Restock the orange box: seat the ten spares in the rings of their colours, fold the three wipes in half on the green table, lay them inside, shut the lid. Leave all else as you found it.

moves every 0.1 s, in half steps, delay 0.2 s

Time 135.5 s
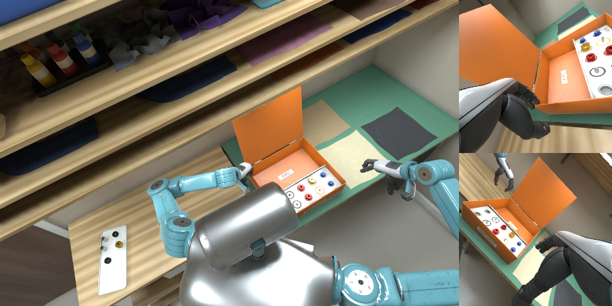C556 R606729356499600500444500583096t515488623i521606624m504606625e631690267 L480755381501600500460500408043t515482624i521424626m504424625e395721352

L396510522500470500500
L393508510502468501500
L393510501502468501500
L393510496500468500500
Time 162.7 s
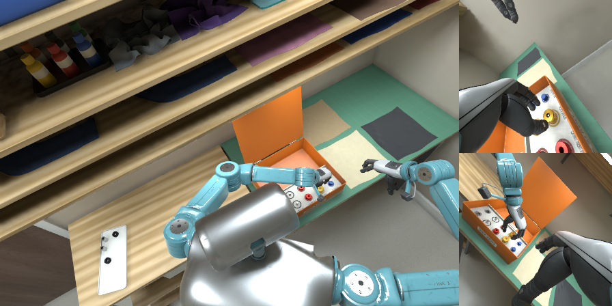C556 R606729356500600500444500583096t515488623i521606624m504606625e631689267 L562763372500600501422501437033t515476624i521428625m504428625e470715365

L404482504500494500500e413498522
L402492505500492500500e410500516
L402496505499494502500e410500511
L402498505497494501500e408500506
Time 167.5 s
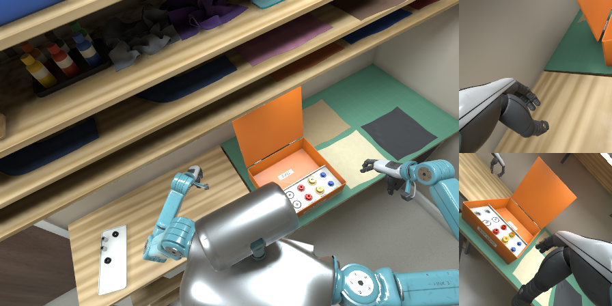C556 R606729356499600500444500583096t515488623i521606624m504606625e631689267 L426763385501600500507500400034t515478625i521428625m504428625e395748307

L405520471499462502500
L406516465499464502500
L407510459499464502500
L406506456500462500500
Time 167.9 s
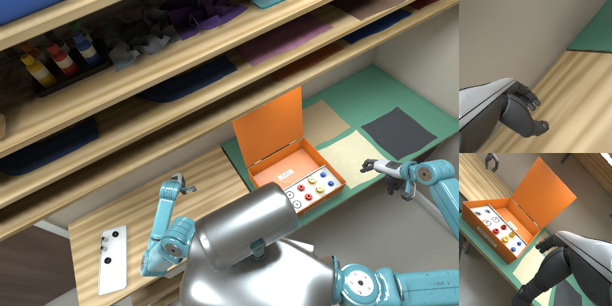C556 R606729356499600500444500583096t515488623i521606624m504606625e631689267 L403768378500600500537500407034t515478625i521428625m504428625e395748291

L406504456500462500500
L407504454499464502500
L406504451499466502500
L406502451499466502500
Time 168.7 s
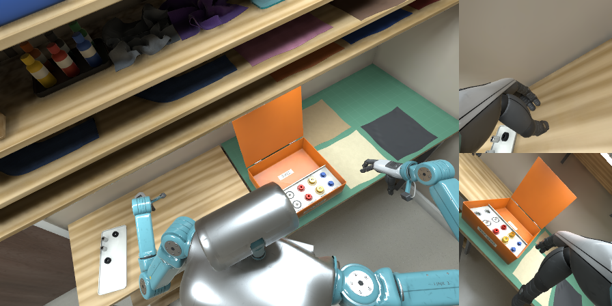C556 R606729356500600500444500583096t515488623i521606624m504606625e631689267 L363770358500600499578499438034t515478625i521428625m504428625e398746277

L412504443499476502500e493484479
L415502438499482502500
L418502435501484503500
L420504432501484503500
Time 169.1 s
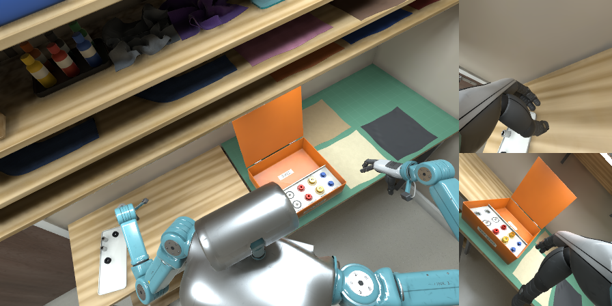C556 R606729356500600500444500583096t515488623i521606624m504606625e631689267 L347770348500600499587499451034t515478625i521428625m504428625e397744274

L421506430500484500500
L419506429500484500500
L419508434499484502500
L420514441499482502500
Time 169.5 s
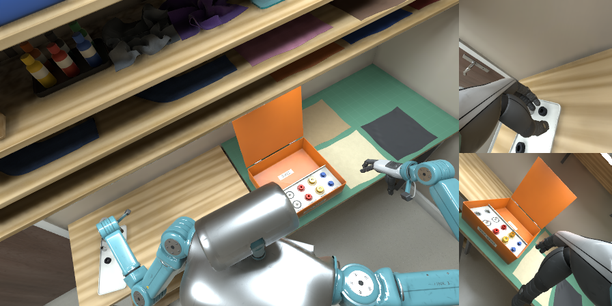C556 R606729356500600500444500583096t515488623i521606624m504606625e631689267 L328771332501600500593499463034t515478625i521428625m504428625e396740269

L430526452499484502500
L444538464499486502500
L459536475499488502500
L472528484500492500500
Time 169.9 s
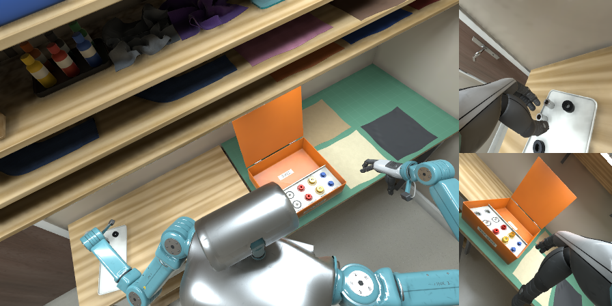C556 R606729356500600500444500583096t515488623i521606624m504606625e631689267 L313776321500600500597500474034t515478625i521428625m504428625e393739270

L486522493
L496520498
L499520502
L502520501
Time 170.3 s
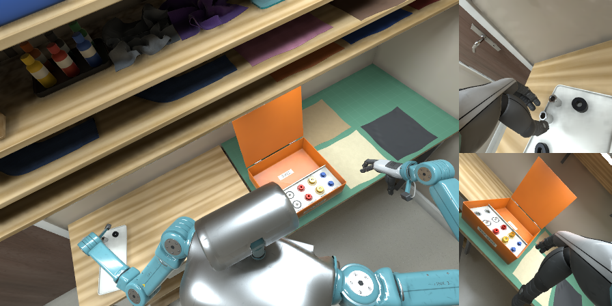C556 R606729356500600500444500583096t515488623i521606624m504606625e631689267 L309782319501600500597499477034t515478625i521428625m504428625e392739272

L500518500
L500518500
hold
hold
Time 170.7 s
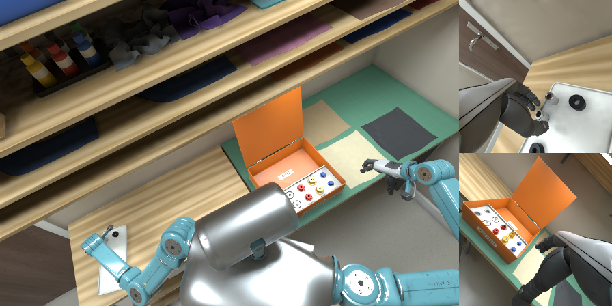C556 R606729356500600500444500583096t515488623i521606624m504606625e631689267 L309785319500600500597500477034t515478625i521428625m504428625e393740273

L500500500
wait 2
Lt500495500i500504500m500505500
hold
Lt500495500i500504500m500505500
Lt500495500i500504500m500505500
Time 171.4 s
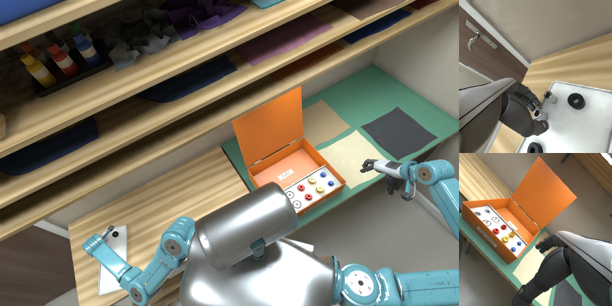C556 R606729356500600500444500583096t515488623i521606624m504606625e631689267 L309786319500600500597500477028t515474625i521431625m504432625e393740273

Lt500495500i500504500m500505500
Lt500495500i500504500m500505500
Lt500495500i500505500m500505500
Lt500500499i500505500m500501500
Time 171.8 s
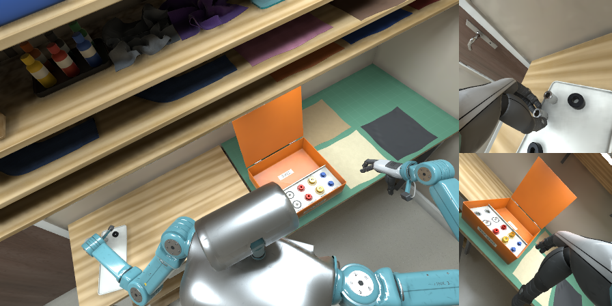C556 R606729356500600500444500583096t515488623i521606624m504606625e631689267 L309786319500600500597500477017t515469625i521436625m504437626e393740273

Lt500501499i500505500
Lt500494498i500502499m500503498
Lt501485496i499505498m500505498
hold
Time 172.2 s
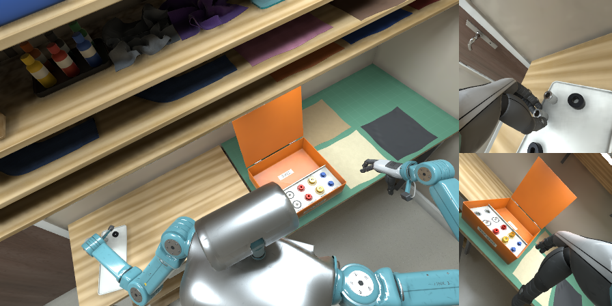C556 R606729356500600500444500583096t515488623i521606624m504606625e631689267 L309786319500600500597500477016t515470624i521440626m504439625e393740273

Lt501486496i499506498m500506498
Lt501486496i500507497
hold
Li500507498
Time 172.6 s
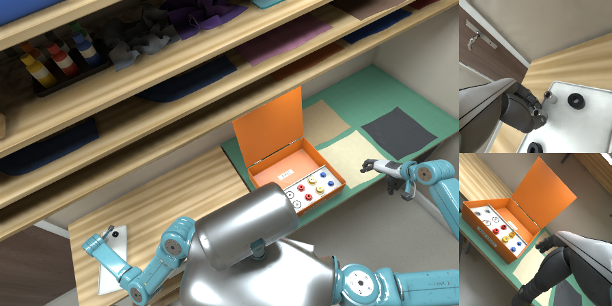C556 R606729356500600500444500583096t515488623i521606624m504606625e631689267 L309786319500600500597500477013t516467624i521439625m504439626e393740273

hold
hold
L500478500
L504454502
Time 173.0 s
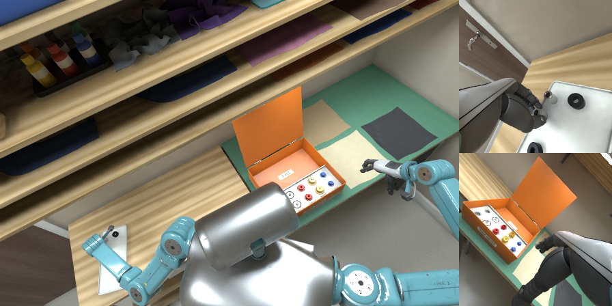C556 R606729356500600500444500583096t515488623i521606624m504606625e631689267 L309786319500600500597500477012t516466624i521439625m504439626e393740273

L522438513500504500500
L547438527500510500500
L570454543500512500500t500486496i499508497m501508497
L583474554500512500500t500484495i499509497
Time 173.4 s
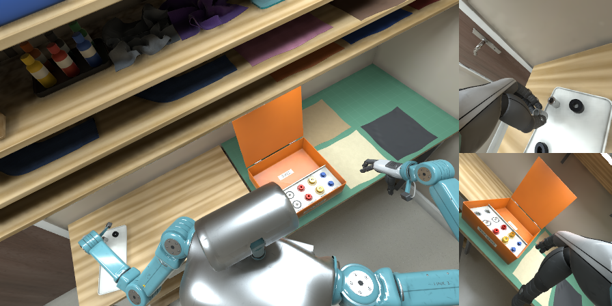C556 R606729356500600500444500583096t515488623i521606624m504606625e631689267 L314775322500600500597500474012t516466624i521439625m504439626e393739270

L586486565500512500500t500482494i499510496m501509496
L584492570500512500500t501481493e512514508
L583494572501512498500
L581496571499512497500
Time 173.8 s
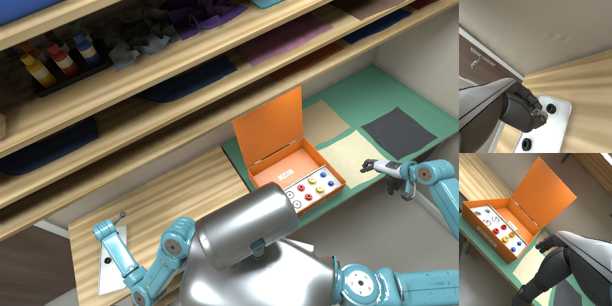C556 R606729356500600500444500583096t515488623i521606624m504606625e631689267 L329771333499600500594501467012t515467624i521440625m504439626e397741270

L584496570499512497500
L585496568500512500500
L587496563500514500500
L591496556500518500500
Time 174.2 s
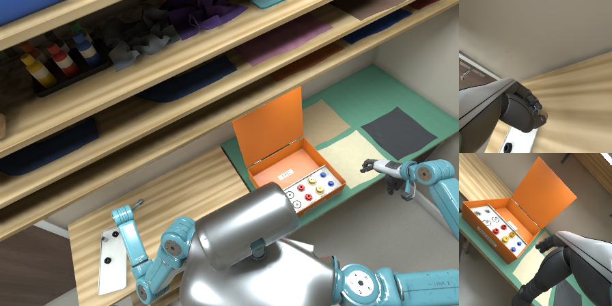C556 R606729356500600500444500583096t515488623i521606624m504606625e631689267 L347770348500600499591500459012t516466624i521440625m504439626e398745274

L594496553501522498500
L597496552501526498500
L596498549501526498500e497508523
L596498549501526498500e498506528
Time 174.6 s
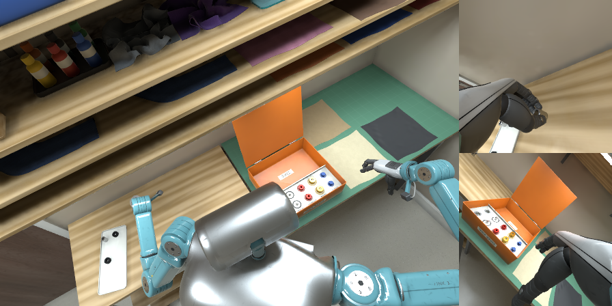C556 R606729356500600500444500583096t515488623i521606624m504606625e631689267 L366769360500600500585500447012t516466624i521440625m504439626e400748279

L597498548500526500500e498508535
L597494548500526500500
L597496548501526498500
L597494548501526498500
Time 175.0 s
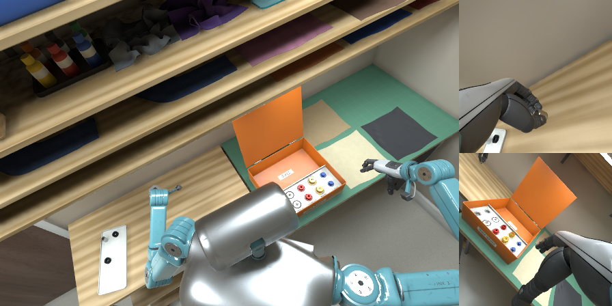C556 R606729356500600500444500583096t515488623i521606624m504606625e631689267 L387769370499600500573501432012t516466624i521440624m504439626e399750285

L597490543501526498500t500482494m500510496
L600486538498528499500
L601480534500528500500
L601474530501526498500
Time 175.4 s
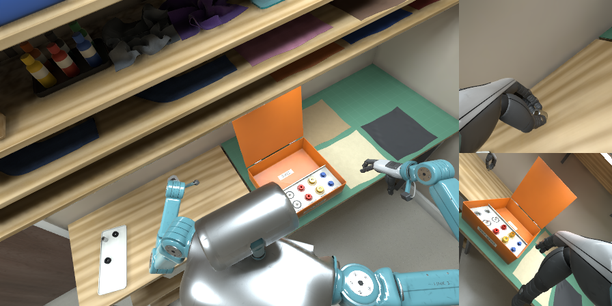C556 R606729356500600500444500583096t515488623i521606624m504606625e631689267 L407767379499600500559501419012t516466624i521440624m504439626e400752296

L600470523501526498500
L602470519499526497500
L604470515500526500500
L604470511500526500500e540500569
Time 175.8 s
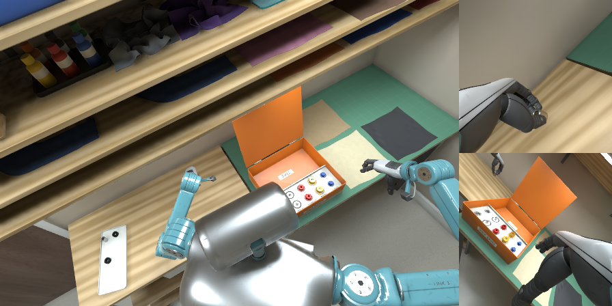C556 R606729356500600500444500583096t515488623i521606624m504606625e631689267 L429762385499600500542500409012t515466624i521440624m503439625e404754311

L605474505501528498500e540496564
L607478504499528497500e507472577
L609486496499528497500e479446592
L605494487498524499500e481438593
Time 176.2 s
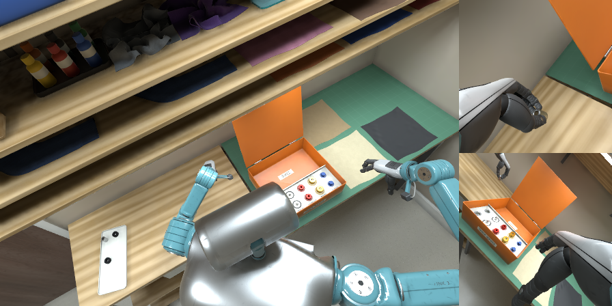C556 R606729356500600500444500583096t515488623i521606624m504606625e631689267 L451756387499600501524501403012t515466624i521440624m503439625e412754325

L604500475499522497500e500436591
L603498468499520497500e515432592
L600498460499518497500e533432587
L599498457499518497500e552436579
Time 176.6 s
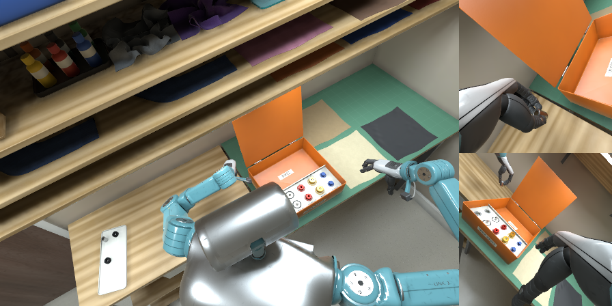C556 R606729356500600500444500583096t515488623i521606624m504606625e631689267 L476755383499600501505501400012t515466624i521440624m503439625e412739349

L597498452498518499500e569444567
L596498449498520499500t499482493i500509497m501510495e580454555
L597498447498520499500e588468539
L594502448499520497500e589480524
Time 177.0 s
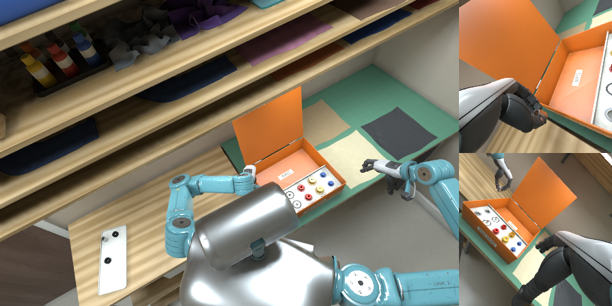C556 R606729356500600500444500583096t515488623i521606624m504606625e631689267 L494754374499600501493501400012t515466624i521440624m503439625e422729361

L588516452499518497500e581478517
L577536457498516499500e569476514
L553554470e546494502
L528564483e520516490
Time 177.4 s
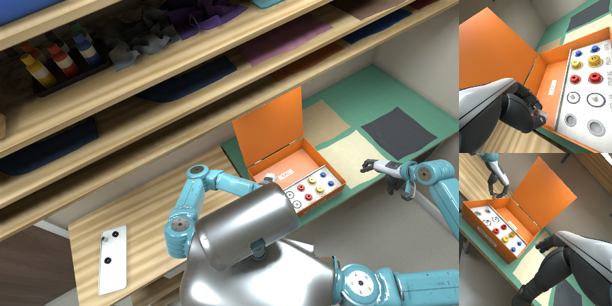C556 R606729356500600500444500583096t515488623i521606624m504606625e631689267 L513757364500600501480501402012t514467624i521440624m503439625e440723368

L510558494
L503544499
L500524500t500485495i499506498m501509496
Lt500487497i499504499
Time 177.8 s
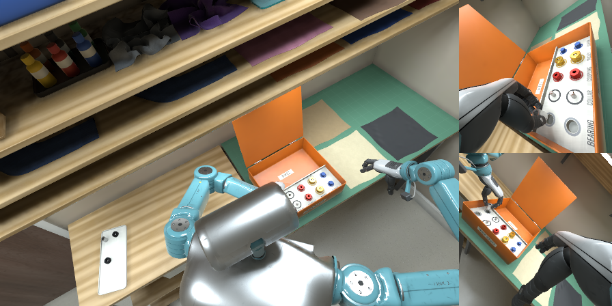C556 R606729356500600500444500583096t515488623i521606624m504606625e631689267 L518769361500600500478500403012t514467624i521441624m503439625e446725366

hold
Lt500487496m501508496
hold
L499500502
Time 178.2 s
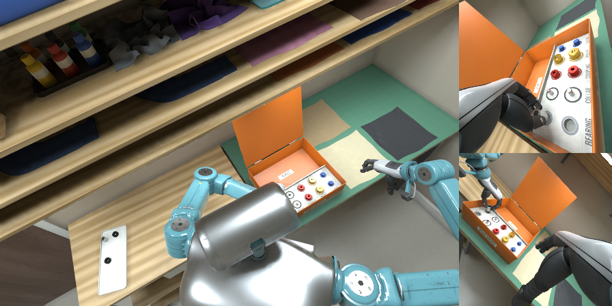C556 R606729356500600500444500583096t515488623i521606624m504606625e631689267 L518771361500600500477500403013t514467625i521440625m504439625e446726366

L502504501
L502508501
L500508500
L500508500
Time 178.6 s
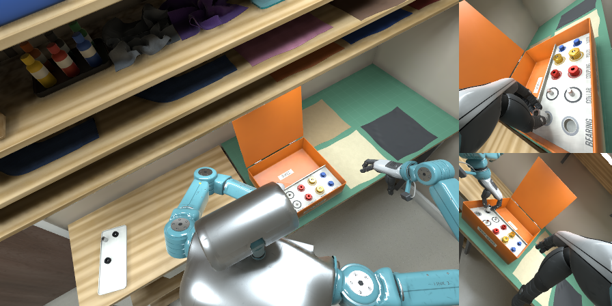C556 R606729356500600500444500583096t515488623i521606624m504606625e631689267 L519771361500600500477500403013t514467624i521440625m504439625e446726366

L500508500
L500508500
L500508500
L500508500
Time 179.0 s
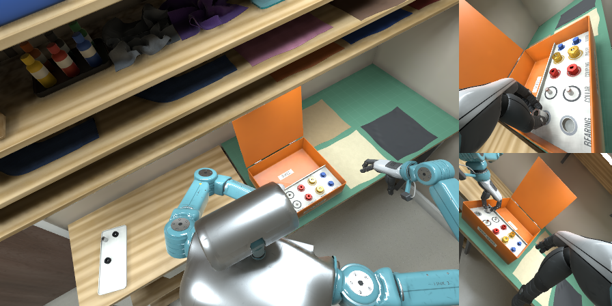C556 R606729356500600500444500583096t515488623i521606624m504606625e631689267 L518773361500600500478500403013t514467624i521440625m504439625e445727365

L500508500
L500508500
L500508500
L500506500
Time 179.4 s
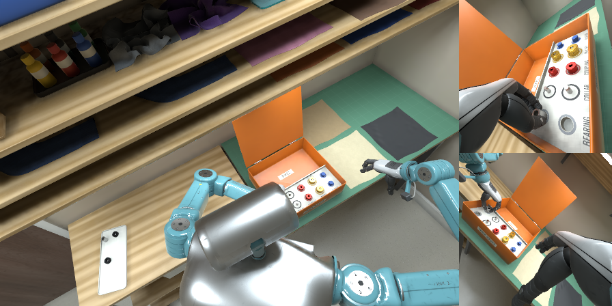C556 R606729356500600500444500583096t515488623i521606624m504606625e631689267 L518775361500600500477500403013t514467624i521440625m504439625e445728365

Lt501487496
hold
L500500500
hold
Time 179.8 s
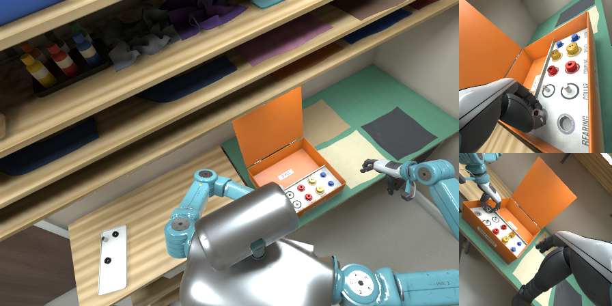C556 R606729356500600500444500583096t515488623i521606624m504606625e631689267 L518776361500600500477500403013t515467624i521440625m504439625e445728365

Lt501490497i500504499m500506498
Lt500497499i500501499m500502499
Lt500501500i500499500m500499500
Lt500501500i500499500
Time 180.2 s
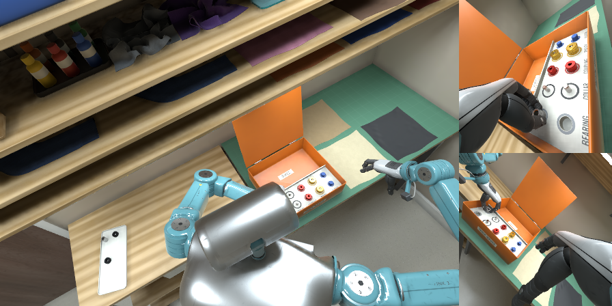C556 R606729356500600500444500583096t515488623i521606624m504606625e631689267 L518776361500600500477500403013t515468624i521440625m504439625e445728365

Lt500501500i500498500m500498500
Lt500502500i500497500m500497500
Lt500503500i500497500m500497500
Li500499500m500497500
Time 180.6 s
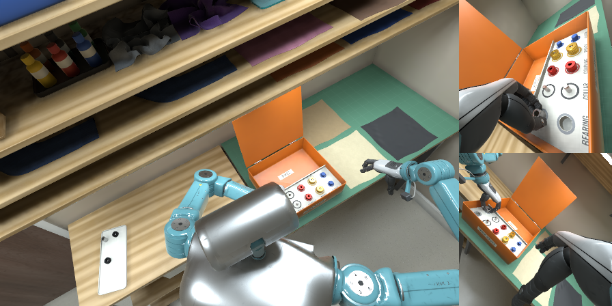C556 R606729356500600500444500583096t515488623i521606624m504606625e631689267 L518776361500600500477500403017t515470625i521438625m504437625e445728365

Lt500501500m500497500
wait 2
L500484500
L497464501
L494440504m500501500e500470518
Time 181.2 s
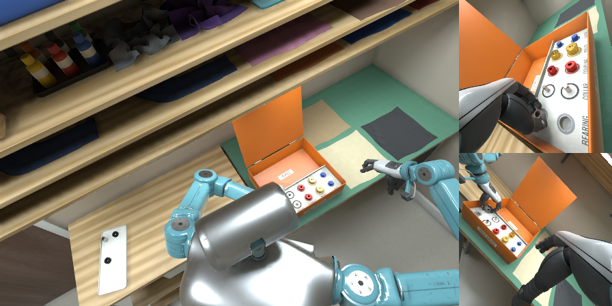C556 R606729356500600500444500583096t515488623i521606624m504606625e631689267 L518774361500600500478500403022t515472625i521436625m504433625e445728365

L483428507i500499501
L467428517500498500500
L452442525500496500500e458456522
L439462534500492500500m500500501e440450522
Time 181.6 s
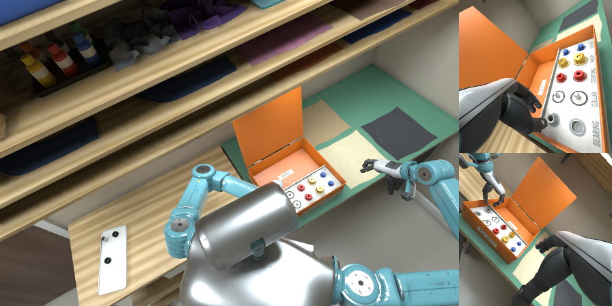C556 R606729356500600500444500583096t515488623i521606624m504606625e631689267 L516762362500600500478500403022t515472625i521435625m504434625e445723368

L433478541500490500500e429460512
L438490541499490502500
L447496536499492502500i500499500
L460498527
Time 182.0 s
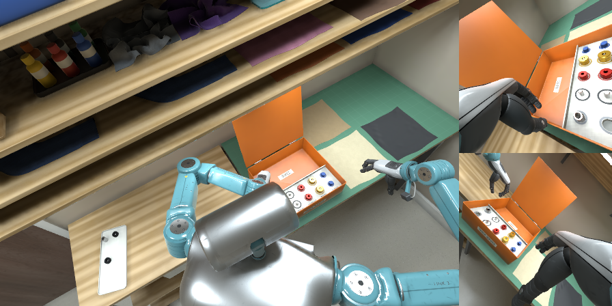C556 R606729356500600500444500583096t515488623i521606624m504606625e631689267 L502755370500600500484500401022t515472625i521435626m504434626e429714371

L471500519500498500500
L484500510
hold
hold
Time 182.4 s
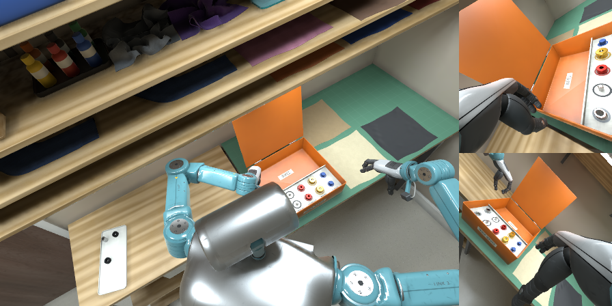C556 R606729356500600500444500583096t515488623i521606624m504606625e631689267 L495755375500600500486500401023t515472625i521434626m504434626e422712370

hold
Le502512496
Le503536486
Le503556477
Le505564471
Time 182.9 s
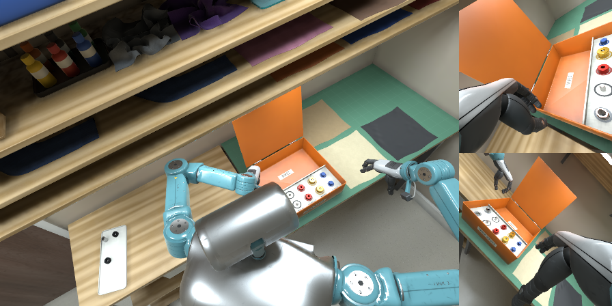C556 R606729356500600500444500583096t515488623i521606624m504606625e631689267 L495755375500600500486500401023t515472625i521434626m504434626e421716369

Le509564469
Le512562466
Le514560462
Le516552463
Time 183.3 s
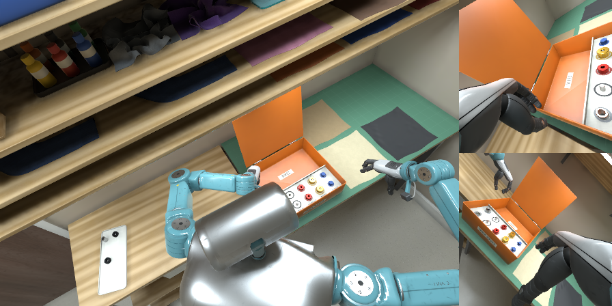C556 R606729356500600500444500583096t515488623i521606624m504606625e631689267 L495755375500600500486500401023t515472625i521434626m504434626e423729362

hold
hold
hold
hold
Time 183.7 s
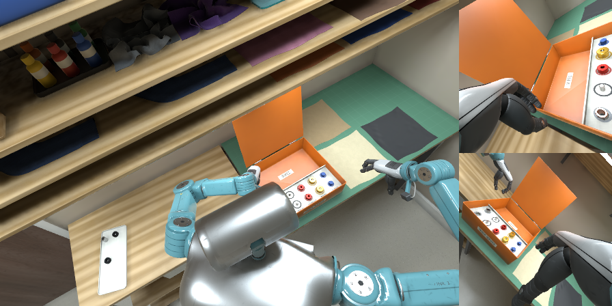C556 R606729356500600500444500583096t515488623i521606624m504606625e631689267 L495755375500600500486500401023t515472625i521434626m504434626e425735358

L479506506500504500500t500504500i500497500m500497500
L457512510500508500500t500506500i500495500m500494500
L429520517500514500500
L414524520500518500500
